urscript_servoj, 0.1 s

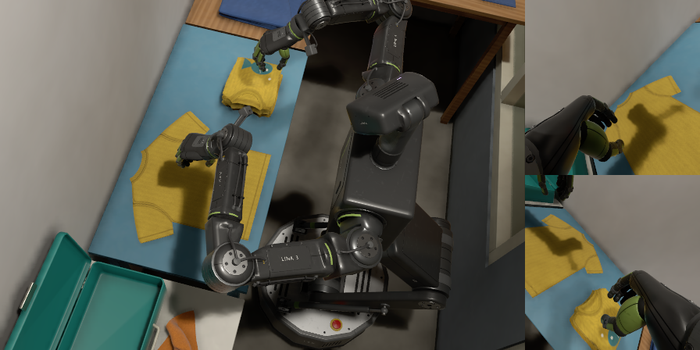R joints 48 94 -21 132 94 -75 28, 353 -317 1020, -1 0 -100, 96 27 -1, 31, tips 15 23 125, 21 69 126, 4 70 125, -12 70 122, -28 74 109. L joints 110 30 -91 112 74 -79 73, 468 34 1014, 0 0 -100, -98 21 0, 32, tips 15 -23 125, 21 -69 126, 4 -70 125, -12 -70 122, -28 -74 109. Torso joints 341. Base. Camera 238 673 2234, 4 -46 -89, -97 -22 7
servoj([0.8361, 1.6332, -0.3675, 2.3116, 1.6399, -1.3084, 0.4819]) # right
rq_move(172) # right
set_thumb([0.015, 0.023, 0.125]) # right
set_index([0.021, 0.069, 0.126]) # right
set_middle([0.004, 0.070, 0.125]) # right
set_ring([-0.012, 0.070, 0.122]) # right
set_little([-0.028, 0.074, 0.109]) # right
servoj([1.9186, 0.5176, -1.5939, 1.9489, 1.2901, -1.3868, 1.2711]) # left
rq_move(171) # left
set_thumb([0.015, -0.023, 0.125]) # left
set_index([0.021, -0.069, 0.126]) # left
set_middle([0.004, -0.070, 0.125]) # left
set_ring([-0.012, -0.070, 0.122]) # left
set_little([-0.028, -0.074, 0.109]) # left
set_torso([0.341])
set_base([0.000, 0.000, 0.0000])

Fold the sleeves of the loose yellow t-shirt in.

servoj([0.8179, 1.4538, -0.3681, 2.3199, 1.5237, -1.3815, 0.4834]) # right
rq_move(183) # right
set_thumb([0.015, 0.025, 0.125]) # right
set_index([0.021, 0.069, 0.125]) # right
set_middle([0.004, 0.069, 0.125]) # right
set_ring([-0.012, 0.069, 0.122]) # right
set_little([-0.028, 0.072, 0.109]) # right
servoj([1.8890, 0.5698, -1.5956, 1.9356, 1.2859, -1.3289, 1.1571]) # left
rq_move(182) # left
set_thumb([0.015, -0.024, 0.125]) # left
set_index([0.021, -0.068, 0.126]) # left
set_middle([0.004, -0.069, 0.125]) # left
set_little([-0.028, -0.071, 0.109]) # left
set_base([0.000, 0.000, 0.0001])
